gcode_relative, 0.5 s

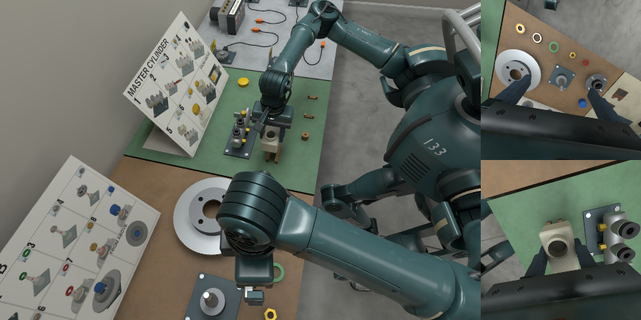R 454 -122 896, 0 0 -100, 97 -25 0, 49. L 507 305 1110, 0 0 -100, 0 100 0, 110. Base. Camera 501 428 1593, 6 -55 -83, -100 -2 -6

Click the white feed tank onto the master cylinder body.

T1 G91 G1 X73.6 Y-28.4 Z80.0 A0.0 B0.0 C0.0 S39.1
